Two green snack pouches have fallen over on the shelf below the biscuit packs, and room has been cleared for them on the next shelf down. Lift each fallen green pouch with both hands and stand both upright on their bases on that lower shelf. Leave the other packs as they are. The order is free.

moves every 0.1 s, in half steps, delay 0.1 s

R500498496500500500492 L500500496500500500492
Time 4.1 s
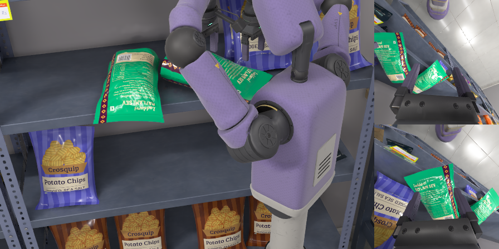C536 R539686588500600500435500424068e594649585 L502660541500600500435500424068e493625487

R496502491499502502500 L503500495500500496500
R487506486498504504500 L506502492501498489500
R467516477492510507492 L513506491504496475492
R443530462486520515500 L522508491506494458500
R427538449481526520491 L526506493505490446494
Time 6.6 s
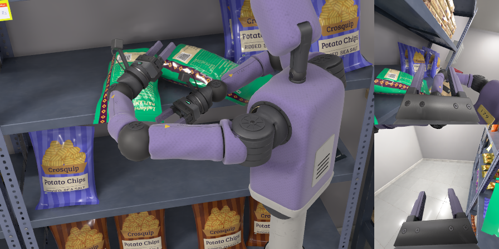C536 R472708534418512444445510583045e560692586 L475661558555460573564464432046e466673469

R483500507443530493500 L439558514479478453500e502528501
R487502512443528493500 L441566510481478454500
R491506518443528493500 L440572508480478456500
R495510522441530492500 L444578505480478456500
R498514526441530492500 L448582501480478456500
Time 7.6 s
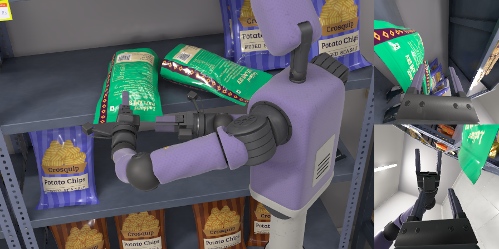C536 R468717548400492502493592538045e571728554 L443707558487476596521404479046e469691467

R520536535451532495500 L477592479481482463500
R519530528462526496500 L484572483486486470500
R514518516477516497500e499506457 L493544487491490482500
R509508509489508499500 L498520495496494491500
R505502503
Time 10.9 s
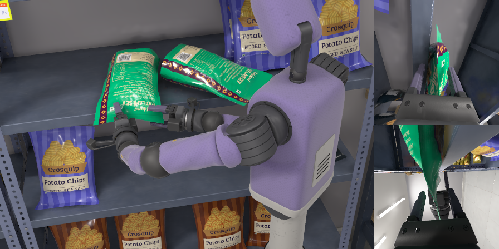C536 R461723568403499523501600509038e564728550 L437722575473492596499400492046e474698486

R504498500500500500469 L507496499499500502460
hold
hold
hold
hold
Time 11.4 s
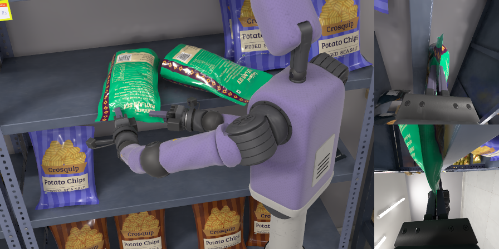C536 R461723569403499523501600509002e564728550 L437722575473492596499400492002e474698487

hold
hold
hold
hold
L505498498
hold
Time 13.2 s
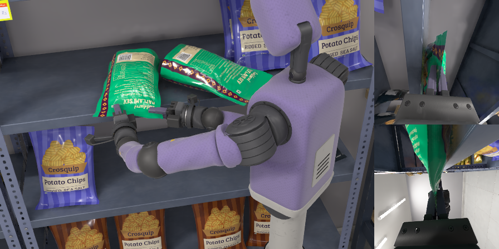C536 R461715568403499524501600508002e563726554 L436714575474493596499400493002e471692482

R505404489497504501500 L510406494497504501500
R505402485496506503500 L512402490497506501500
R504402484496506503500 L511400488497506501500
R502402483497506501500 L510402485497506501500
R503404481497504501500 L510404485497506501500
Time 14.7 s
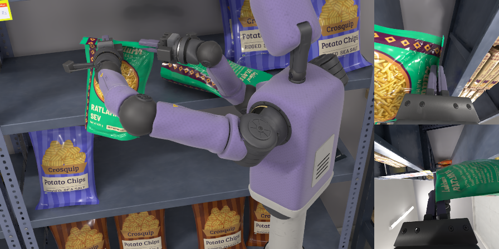C536 R461658557406500535500600500002e534704556 L438658567485500599500400500001e470652469

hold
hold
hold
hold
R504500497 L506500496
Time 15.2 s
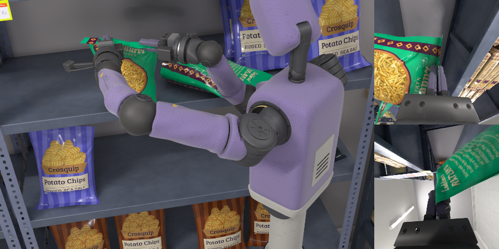C536 R461658558406500535500600500002e534704556 L438658567485500599500400500002e470652469

R504506497e498504504 L506506496e501508512
R504514500e501510507 L507512499e499520511
R505520503e500518509 L508520502e496532512
R505528503e500524509 L508528502e497538510
R506534501e499532506 L508534502e497544510
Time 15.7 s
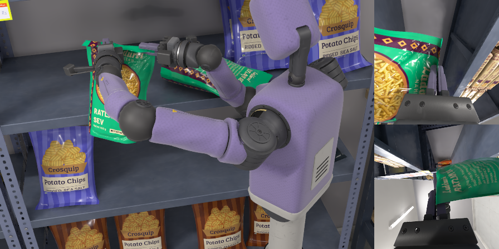C536 R461662557406500535500600500002e534709558 L438662567485500599500400500002e469659468

R506540501e502536505 L509542500e496550507
R504548500e504540506 L507546499e495554506
R505548498e504542506 L505548498e495554509
R505544498e502540505 L505544498e498550508
R504538500e500538504 L507538499e498544508
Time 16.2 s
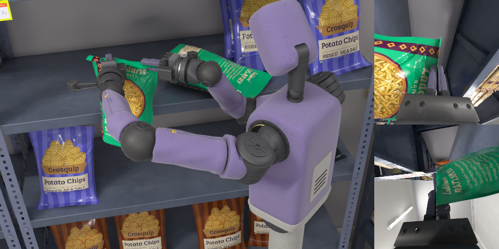C536 R461675558406500535500600500002e535720559 L438675567485500599500400500002e468673468

R506536501e498536504 L509536500e500542509
R507538499e498536504 L507538499e499544511
R507540499e498538504 L507540499e497544510
R504540500e500538504 L507540499e497544510
R504538500e498536504 L505538498e499544511
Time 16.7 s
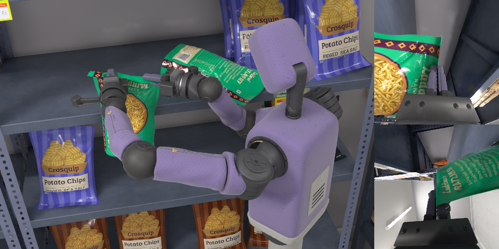C536 R461687557406500535500600500002e535731560 L438686567485500599500400500002e468686468

R504540500e498538504 L504540500e499544511
R504542500e500540504 L506542501e499546511
R504540500e498538504 L507538499e497544510
R504538500e496536503 L507536499e498542508
R505540498e498538504 L507538499e497544510
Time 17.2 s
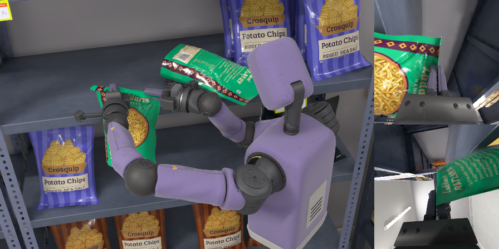C536 R461697558406500535500600500002e535740560 L438697567485500599500400500001e468695468

R504540500e498538504 L507538499e497544510
R506540501e498540504 L504540500e497544510
R506542501e498540504 L504542500e497546510
R504542500e498540504 L507542499e498546508
R504542500e498540504 L505540498e498546508
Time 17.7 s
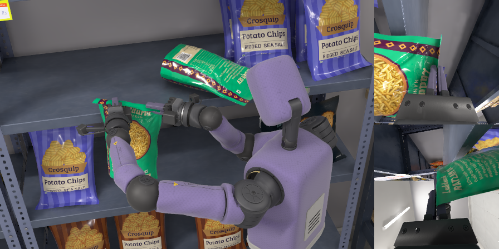C536 R461709558406500535500600500002e535752561 L438709567485500599500400500001e467708468

R504540500e498540504 L504540500e497544510
R504540500e498540504 L504540500e497544510
R504540500e496538503 L507538499e498542508
R504540500e498540504 L507540499e498544508
R505540498e498540504 L505540498e497546510
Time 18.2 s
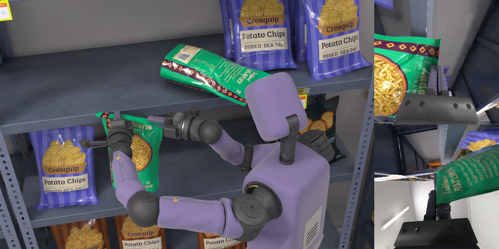C536 R461721558406500535500600500002e535764562 L438721567485500599500400500001e467720467

R504542500e498540504 L504540500e497546510
R504542500e498540504 L506540501e497544510
R504538500e498538504 L506538501e498542508
R504536500e495536504 L505534498e496542507
R504534500e495534504 L505532498e498540508
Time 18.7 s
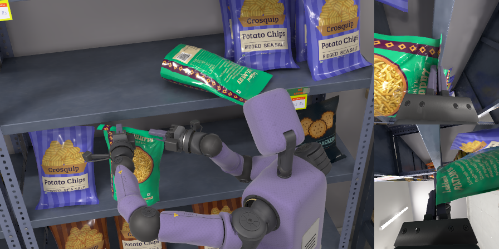C536 R461733558406500535500600500002e534777563 L438733567485500599500400500002e466734467

R505530498e493532505 L505530498e498536508
R505524498e493526505 L505524498e498530508
R504516500e495516504 L505514498e498522508
R504508500 L505506498e498512508
Le497508510
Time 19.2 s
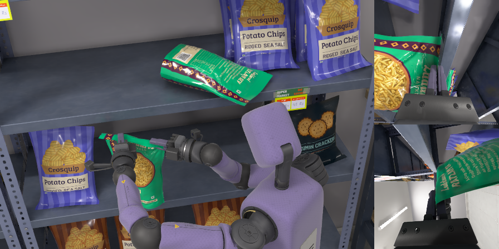C536 R461740558406500535500600500002e533783564 L438740567485500599500400500002e466741467

hold
L504498500
hold
hold
hold
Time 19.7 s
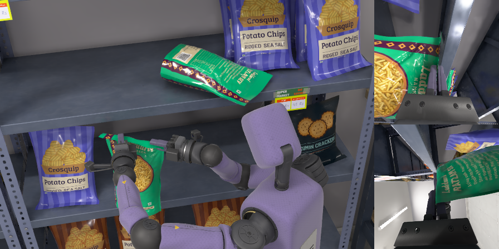C536 R461740557406500535500600500002e533783564 L438740567485500599500400500002e466741467

R504500500 L504500500
R504506502497498501500 L504506500500500500500
R503514504496498500500 L502514501497498501500
R501532507493496501500 L499532502493496501500
R499550511490492502500 L498550504490494502500
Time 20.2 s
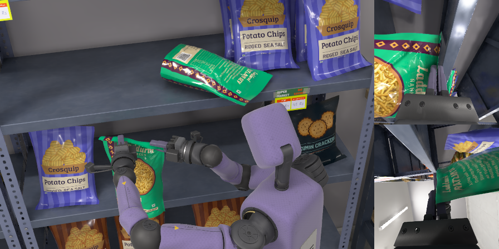C536 R461743558406500534500600498002e535786564 L438743567484502599500400502001e466742467

R498556517490490502500 L497558510490492502500
R500554522488490501500 L498556517487490503500
R502540530488490501500 L500540522487488503500
R504522540487488503500 L502524528488488501500
R505508547487488503500 L502510535490488502500
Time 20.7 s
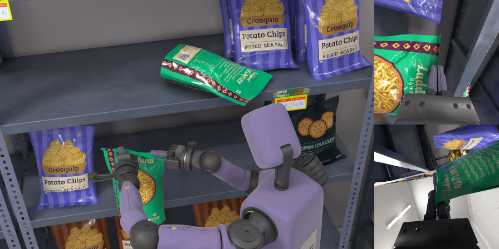C536 R460756565403502525499599487002e545793568 L436757572475512596501401512001e465746473

R507500553490488502500 L503502542490488502500
R510498559496490500500 L507498548493488501500
R513498563498490499500 L511498553497490501500
R514498565498490499500 L514498556500492500500
R514498565500492500500 L514498556500492500500
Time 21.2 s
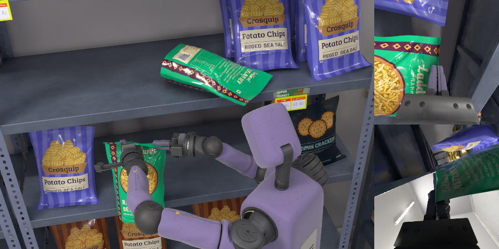C536 R461757581401504514501598481002e555788579 L437758585465518592500402519001e468743488

R514498561500494500500 L513496554500492500500
R514498556500494500500 L513496549502492501500
R512498547500494500500 L511496539502492501500
R510498539500494500500 L511498532500494500500
R508498529500496500500 L508498524500496500500
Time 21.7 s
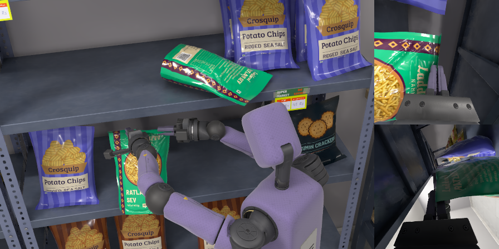C536 R464757597400503508502598480002e562780587 L439758600459518589498402519001e475743503

R507498522500498500500 L507498517502496501500
R504498511500498500500 L505500507
R503500504 L504502500
R502506496 L503508495
R501516494 L502518492
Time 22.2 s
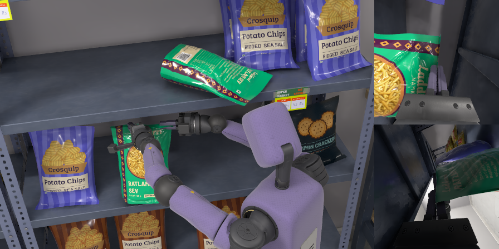C536 R465757603400503506502598480002e564778588 L440758605457518588498402519001e477744508

R501528494 L502528492
R501538494 L504538493
R501540494 L503542495
R501538494 L503540495
R501522494 L504524493
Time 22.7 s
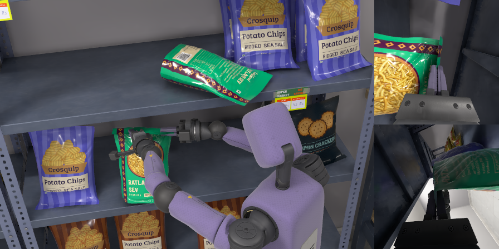C536 R465766603400503506502598480002e565781587 L440767605457517588498402518001e476752508

hold
hold
hold
hold
hold
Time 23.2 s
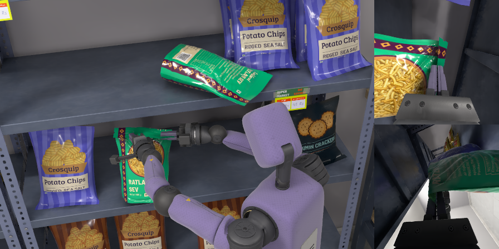C536 R465768603400503506502598480002e566782587 L440769604457517588498402518000e476753508

hold
hold
hold
hold
hold
